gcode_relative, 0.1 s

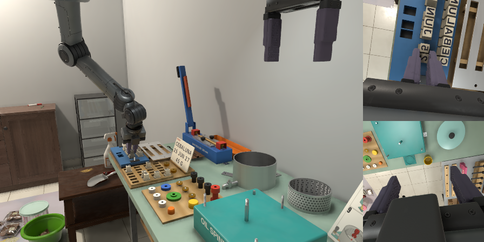R 339 -412 460, 0 0 -100, 0 -100 0, 94. L 236 349 70, 0 50 -87, 100 0 0, 16. Base. Camera -26 -740 455, 41 88 -23, 90 -43 -2

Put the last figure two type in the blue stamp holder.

T2 G91 G1 X-0.2 Y0.1 Z-1.6 A0.0 B0.0 C0.0 S9.9
